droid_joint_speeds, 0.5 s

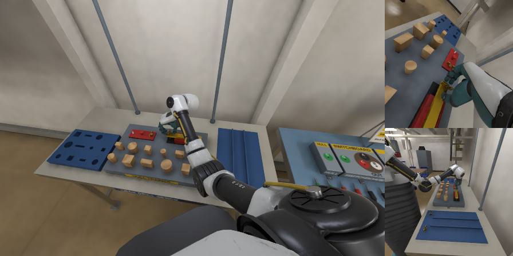R joints 34 -4 81 26 -92 -50, 563 -111 80, 0 -1 -100, 53 85 -1, 30, tips 15 24 124, 24 69 126, 6 69 125, -10 41 64, -22 40 57. Torso joints 448. Base. Head -23 49. Camera 65 -33 672, 61 -25 -75, -39 -92 0

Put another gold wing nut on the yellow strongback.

[0.03, 0.02, 0.09, 0.02, -0.10, 0.05, 0.69, 0.000, 0.000, 0.000, 0.000, 0.000, 0.000, 0.000, 0.000, 0.000, 0.000, 0.000, 0.003, 0.002, -0.003, 0.004, 0.000, 0.000, 0.000, 0.000, 0.00, 0.00]
